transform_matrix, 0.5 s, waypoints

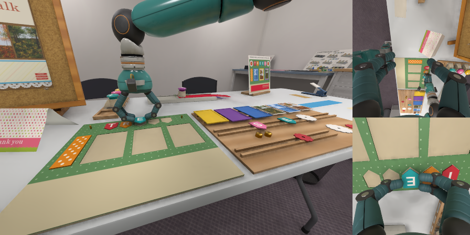R 536 5 774, -1 2 -100, -1 100 2, 28, tips 0 -24 130, 12 21 130, -12 21 130. L 399 295 1044, 1 0 -100, 100 0 1, 67, tips 0 43 146, 12 -41 146, -12 -41 146. Base. Head -14 24. Camera 184 -23 932, 89 -23 -41, -25 -97 0
right matrix: -1.000 -0.009 -0.007 0.536 -0.009 1.000 0.016 0.005 0.007 0.016 -1.000 0.774; gripper: 0.028; thumb: 0.000 -0.024 0.130; index: 0.012 0.021 0.130; middle: -0.012 0.021 0.130
left matrix: 0.002 1.000 0.005 0.399 1.000 -0.002 0.002 0.295 0.002 0.005 -1.000 1.044; gripper: 0.067; thumb: 0.000 0.043 0.146; index: 0.012 -0.041 0.146; middle: -0.012 -0.041 0.146
base: 0.000 0.000 0.000
head: -0.249 0.419

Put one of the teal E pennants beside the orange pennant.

right matrix: -1.000 -0.009 -0.006 0.537 -0.009 1.000 0.017 0.006 0.005 0.017 -1.000 0.769; gripper: 0.025; thumb: 0.000 -0.021 0.129; index: 0.012 0.019 0.130; middle: -0.012 0.020 0.130
left matrix: 0.002 1.000 0.005 0.399 1.000 -0.002 0.002 0.294 0.002 0.005 -1.000 1.045; gripper: 0.068; index: 0.012 -0.042 0.146; middle: -0.012 -0.042 0.146
